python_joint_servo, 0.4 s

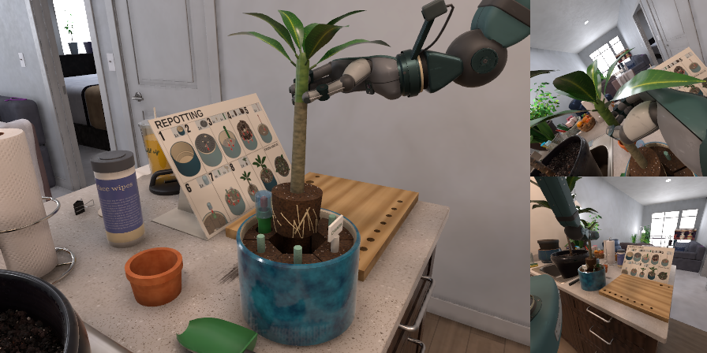R joints -52 10 140 -47 80, 366 443 1270, 1 96 -27, 100 -1 0, 12, tips 15 31 124, 24 59 125, 7 59 126. Torso joints 789. Base. Camera -84 759 1358, 82 -45 -36, -49 -87 -3
arm.servo_j([-0.899, 0.174, 2.439, -0.825, 1.401])
arm.gripper.move(0.012)
arm.move_thumb(0.015, 0.031, 0.124)
arm.move_index(0.024, 0.059, 0.125)
arm.move_middle(0.007, 0.059, 0.126)
torso.move(0.789)
base.move(0.000, 0.000, 0.000)

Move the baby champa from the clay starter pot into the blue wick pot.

arm.servo_j([-0.900, 0.203, 2.443, -0.857, 1.401])
arm.gripper.move(0.000)
arm.move_thumb(0.017, 0.048, 0.119)
arm.move_index(0.022, 0.050, 0.122)
arm.move_middle(0.006, 0.050, 0.121)
